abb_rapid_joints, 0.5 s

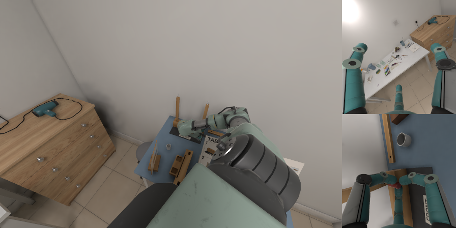R joints 22 64 -60 86 60 -105 6, 303 -638 72, -15 -70 -70, 41 60 -69, 10, tips 0 -14 132, 9 4 130, -14 7 132. L joints 157 25 67 117 -35 -145 7, 215 592 665, 95 9 -30, 8 -100 -4, 142, tips 0 82 147, 71 -41 147, -71 -41 147. Torso joints 487. Base. Head -48 43. Camera 79 -62 789, 49 -55 -68, -74 -67 0
T_ROB_R: MoveAbsJ [21.7,63.8,-59.9,85.9,60.4,-104.9,6.3], vmax, fine, tool0;
T_ROB_R: g_MoveTo 10.4;
T_ROB_R: Set_thumb [0.0,-14.1,131.9];
T_ROB_R: Set_index [9.4,4.1,130.4];
T_ROB_R: Set_middle [-13.6,6.8,131.9];
T_ROB_L: MoveAbsJ [157.2,24.5,67.4,116.8,-35.5,-144.7,6.6], vmax, fine, tool0;
T_ROB_L: g_MoveTo 142.1;
T_ROB_L: Set_thumb [0.0,82.0,146.6];
T_ROB_L: Set_index [71.1,-41.0,146.5];
T_ROB_L: Set_middle [-71.1,-41.0,146.5];
Set_torso [487.2];
Set_base [0.0,0.0,0.0];
Set_head [-48.1,42.7];

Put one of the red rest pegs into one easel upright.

T_ROB_R: MoveAbsJ [21.9,63.7,-59.8,85.0,60.0,-104.1,5.4], vmax, fine, tool0;
T_ROB_R: g_MoveTo 0.0;
T_ROB_R: Set_thumb [0.0,-9.3,128.9];
T_ROB_R: Set_index [8.4,4.1,130.4];
T_ROB_R: Set_middle [-8.6,0.8,128.0];
Set_base [0.1,0.0,0.0];
Set_head [-48.0,42.7];
